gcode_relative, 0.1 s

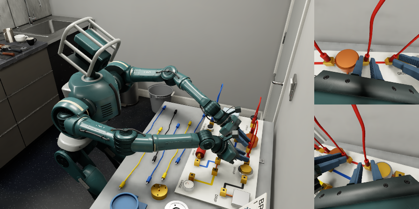R 777 -73 66, 72 42 -55, 51 -86 2, 24. L 777 28 61, 81 -17 -56, -21 -98 -2, 20. Base. Camera 749 -945 844, -32 78 -54, 93 37 -2

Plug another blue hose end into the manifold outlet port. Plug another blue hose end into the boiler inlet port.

T1 G91 G1 X-9.8 Y-2.4 Z6.8 A-2.6 B1.6 C1.3 S24.4
T2 G91 G1 X-9.3 Y3.3 Z7.4 A2.5 B1.6 C-1.6 S20.4
